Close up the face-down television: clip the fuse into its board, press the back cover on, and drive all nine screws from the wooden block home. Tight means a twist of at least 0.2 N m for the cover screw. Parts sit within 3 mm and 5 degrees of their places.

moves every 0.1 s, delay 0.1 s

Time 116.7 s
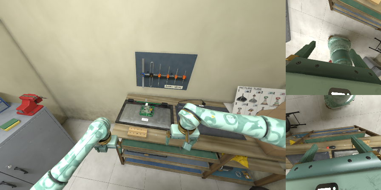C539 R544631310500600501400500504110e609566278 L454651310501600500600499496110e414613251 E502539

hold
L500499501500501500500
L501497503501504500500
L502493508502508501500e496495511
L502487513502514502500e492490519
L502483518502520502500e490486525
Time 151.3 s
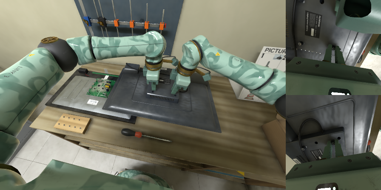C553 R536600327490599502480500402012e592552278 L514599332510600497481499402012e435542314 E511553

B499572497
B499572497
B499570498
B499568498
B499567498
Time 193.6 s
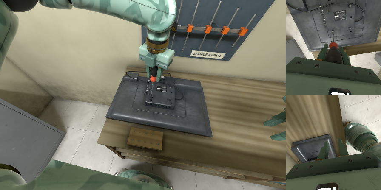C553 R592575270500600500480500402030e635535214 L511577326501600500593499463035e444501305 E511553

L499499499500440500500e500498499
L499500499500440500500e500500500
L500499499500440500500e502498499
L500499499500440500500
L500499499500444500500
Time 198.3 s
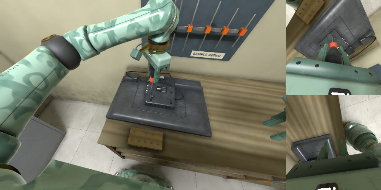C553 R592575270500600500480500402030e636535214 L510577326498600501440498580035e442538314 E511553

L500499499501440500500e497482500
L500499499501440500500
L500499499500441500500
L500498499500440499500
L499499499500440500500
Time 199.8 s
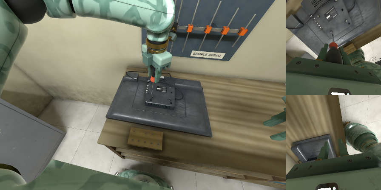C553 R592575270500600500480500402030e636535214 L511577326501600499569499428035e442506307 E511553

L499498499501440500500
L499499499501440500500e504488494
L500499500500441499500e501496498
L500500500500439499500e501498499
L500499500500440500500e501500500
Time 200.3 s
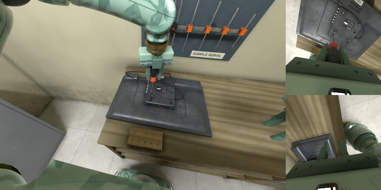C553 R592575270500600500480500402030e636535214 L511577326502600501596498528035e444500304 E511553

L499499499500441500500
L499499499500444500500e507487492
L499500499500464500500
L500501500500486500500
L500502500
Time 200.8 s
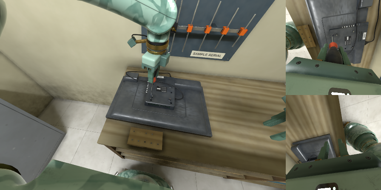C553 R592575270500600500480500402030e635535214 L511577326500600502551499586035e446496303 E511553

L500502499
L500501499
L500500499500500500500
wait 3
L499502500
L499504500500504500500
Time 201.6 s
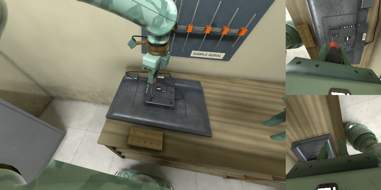C553 R592575270500600500480500402030e636535214 L511578326500600502551498586035e447497303 E511553

L500504500500524500500
L500504500500546500500
L500504500500559500500
L500504500500562500500
L500504500500562500500
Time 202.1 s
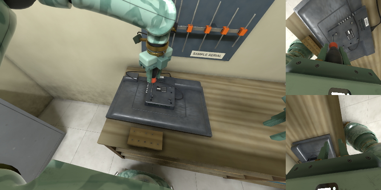C553 R592575270500600500480500402030e636535214 L511578326501600502593499538035e442505307 E511553

L500504500499561500500
L499504500499561499500
L499504500499561499500
L500504499499562500500
L500504499499562500500
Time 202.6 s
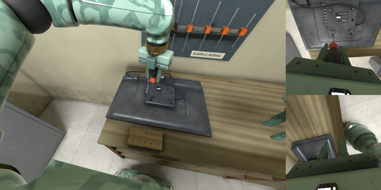C553 R592575270500600500480500402030e636535214 L511578326502600500577499436035e439517311 E511553

L500504499499562500500
L499504499499562499500
L499504499499563500500
L499504499499562500500
L500504500499561500500
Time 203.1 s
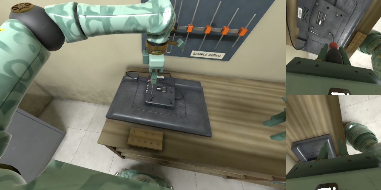C553 R592575270500600500480500402030e636535214 L511578326500600499478499403035e439528313 E511553

L499504500499561500500
L499504499499562500500
L499504499499562500500
L499504499499562501500
L499504500499562501500e506526499
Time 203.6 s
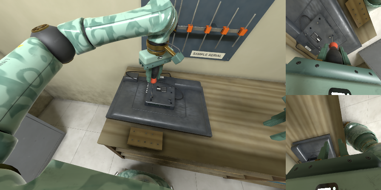C553 R592575270500600500480500402030e636535214 L510578326499600499403499474035e441537314 E511553

L499504500499562500500e507528498
L499504500499562500500e504520498
L499505500500562500500e501511499
L500505500500561500500e500507499
L500505501499562500500e499505499
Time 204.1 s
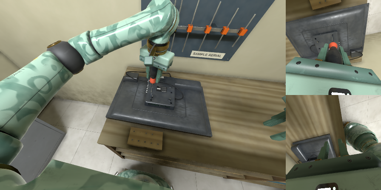C553 R592575270500600500480500402030e636535214 L510578326498600501433498574035e443544313 E511553

L500504501499558500500
L499500500499538500500
L499496500500511500500
L500495499500479500500
L500496498500454500500
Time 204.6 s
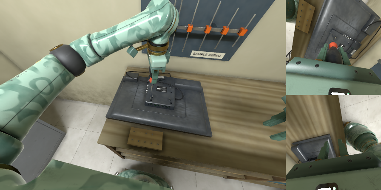C553 R592575270500600500480500402030e635535214 L510577327499600502486498599035e443544313 E511553

L499498499500443500500e495480502
L499499500500440500500
L500499500500440500500
L500499499501439500500
L500499498501440500500
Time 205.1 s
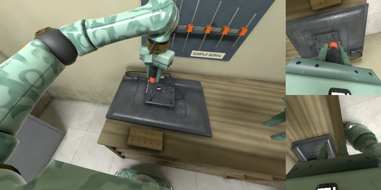C553 R592575270500600500480500402030e635535214 L510577326498600500408498539035e441532313 E511553

L500499499500440500500
L500499500500440500500
L500499499500440500500
L500498499500440500500
L500498499500441500500
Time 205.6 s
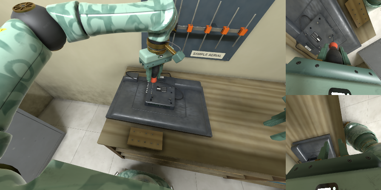C553 R592575270500600500480500402030e635535214 L511577326499600498423498436035e440521312 E511553

L500499499500440500500
L500499499500440500500
L500499500500439500500
L500499500500440500500
L500499499500440500500
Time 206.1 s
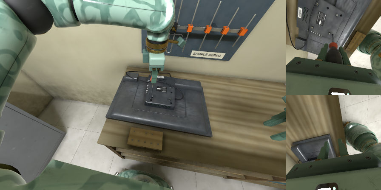C553 R592575270500600500480500402030e636535214 L511577326501600498521498402035e440510309 E511553

L500499499501440500500
L500499499500440500500
L500499500500440499500
L500499500500440500500e505486493
L500499500500440500500e504494497
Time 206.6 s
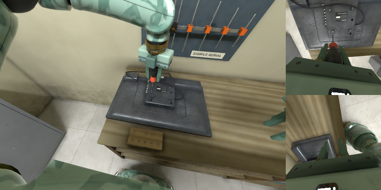C553 R592575270500600500480500402030e635535214 L511577326502600501597498474035e444500305 E511553

L499499500500440500500e501498499
L499499499500440500500e503495497
L499499499500440500500
L500499499501444500500
L500499500501464500500
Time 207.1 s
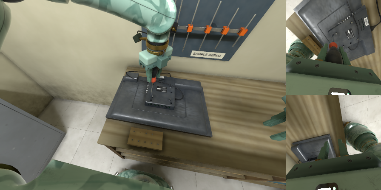C553 R592575270500600500480500402030e636535214 L511577326500600502568498573035e447495302 E511553

L500501499500487500500
L499502500
L499503500500500500500
hold
hold
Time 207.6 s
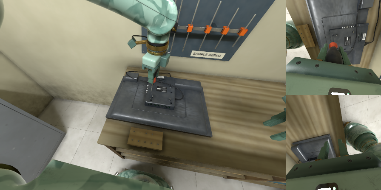C553 R592575270500600500480500402030e636535214 L511578326500600502551498586035e448495302 E511553

hold
L500499500
L500497500
hold
L499499499
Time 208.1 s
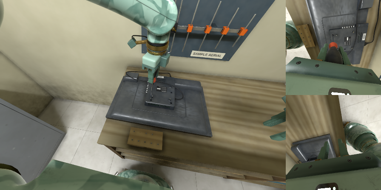C553 R592575270500600500480500402030e635535214 L511577326500600502551498586035e448495301 E511553

L499501499
L500503500
L500502500
hold
hold
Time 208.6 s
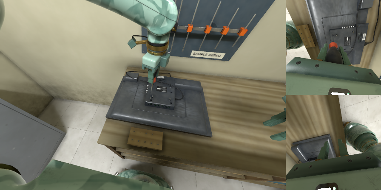C553 R592575270500600500480500402030e636535214 L511578326500600502551498586035e448495302 E511553

hold
L500499499
L500497499
hold
L500499499
L500501499
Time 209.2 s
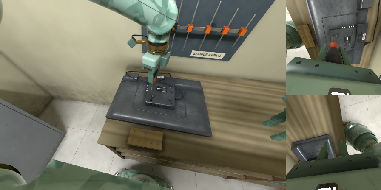C553 R592575270500600500480500402030e636535214 L511577326500600502551498586035e448495301 E511553

L500503499
hold
hold
L500499500
L500497500
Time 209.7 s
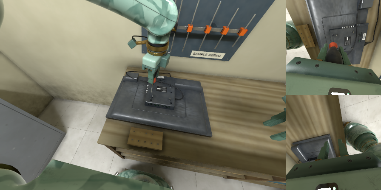C553 R592575270500600500480500402030e636535214 L511578326500600502551498586035e448495301 E511553

hold
L498499499
L498501499
L499502500
L500502500
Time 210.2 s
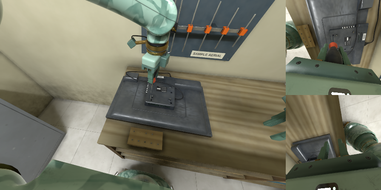C553 R592575270500600500480500402030e636535214 L510578326500600502551498586035e448495301 E511553

hold
hold
L500499499
L500497499
L500497500
L501498501
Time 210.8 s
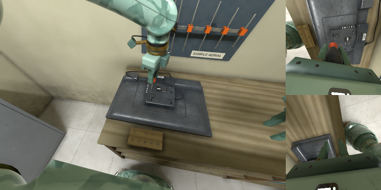C553 R592575270500600500480500402030e635535214 L510577326500600502551498586035e447494301 E511553

L501501501
L501503500
hold
hold
hold
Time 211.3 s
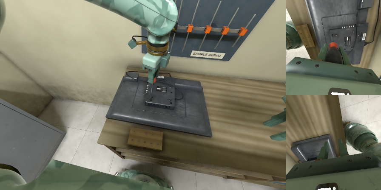C553 R592575270500600500480500402030e636535214 L511578326500600502551498586035e448495302 E511553

L499502499
L499504499500503500500
L500504499500524500500
L500504500500546500500
L500504500499558500500
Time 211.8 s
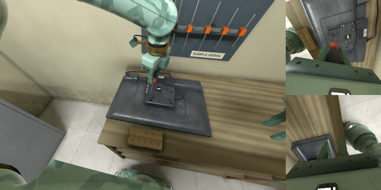C553 R592575270500600500480500402030e635535214 L511578326500600503575498566035e446498304 E511553

L499504500499561500500
L499504500500561500500
L499504500500561499500
L500504500499562500500
L500504500499561500500
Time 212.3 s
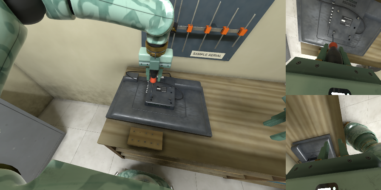C553 R592575270500600500480500402030e636535214 L511578326502600501593499464035e440511310 E511553

L500504499500561500500
L499504499500561499500
L499504500499561499500
L499504500499562500500
L500504499499561500500
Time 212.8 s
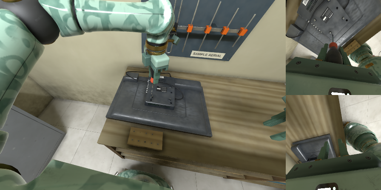C553 R592575270500600500480500402030e636535214 L511578326501600499512499401035e439522312 E511553

L499504499499561500500
L499504500499561500500
L499504500499562500500
L499504499499561500500
L499504499499561500500
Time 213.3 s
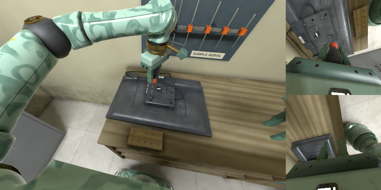C553 R592575270500600500480500402030e635535214 L511578326499600498418498442035e440532314 E511553

L499504500499562500500
L499504500499561500500
L499504500499561500500
L499505500500562500500
L499505500500562500500
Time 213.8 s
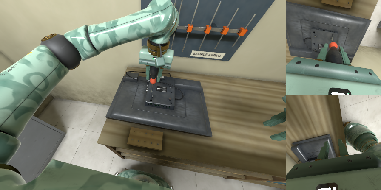C553 R592575270500600500480500402030e635535214 L510578326498600500411498546035e443542313 E511553

L499505500500561500500e501513499
L499505501499561500500e499506499
L499504501499558500500e501511498
L499500501500537501500e503510499
L500496500500511501500
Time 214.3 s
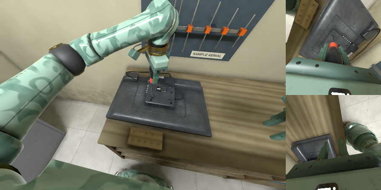C553 R592575270500600500480500402030e636535214 L510578327499600502486498599035e444546313 E511553

L499495500500479500500
L499496499501455500500
L499498498501443500500
L500499499500441500500
L500499499500440499500e496481500
